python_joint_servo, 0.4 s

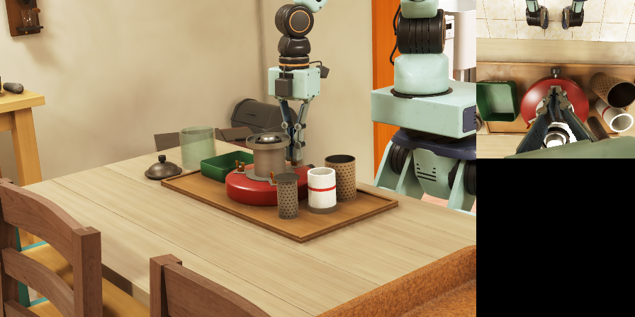R joints -32 25 -38 120 25 39 142, 457 4 81, 7 1 -100, -27 96 -1, 3. Torso joints 349. Base. Camera 1494 1187 547, -57 -77 -29, -79 61 -7
arm.servo_j([-0.567, 0.438, -0.659, 2.089, 0.444, 0.679, 2.484])
arm.gripper.move(0.003)
torso.move(0.349)
base.move(0.000, 0.000, 0.000)

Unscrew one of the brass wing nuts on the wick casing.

arm.servo_j([-0.398, 0.393, -0.453, 2.087, 0.293, 0.654, 1.733])
arm.gripper.move(0.000)
